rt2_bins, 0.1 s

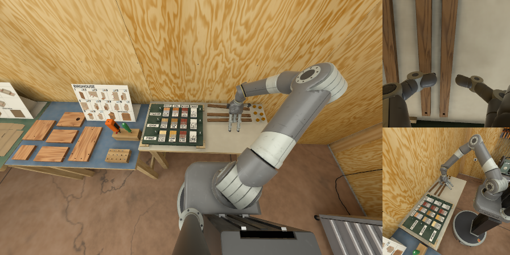R 584 -149 49, 0 0 -100, -100 -1 0, 33, tips 0 -29 158, 30 125 156, 0 27 160, -30 123 158. Base. Camera 7 158 879, 50 1 -87, 1 -100 0

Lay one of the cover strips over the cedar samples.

0 127 128 126 128 128 128 200 128 128 128 128 128 128 128 128 128 128 128 128 128 128 128
